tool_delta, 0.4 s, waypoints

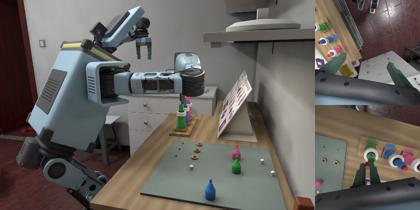R 124 282 1252, 0 100 0, -15 0 99, 12. L -88 74 1560, 0 100 0, -60 0 80, 110. Base. Camera 476, -1 24 97, 100 3 0

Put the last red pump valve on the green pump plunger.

R499513499499500500488 L500500500 B500500500
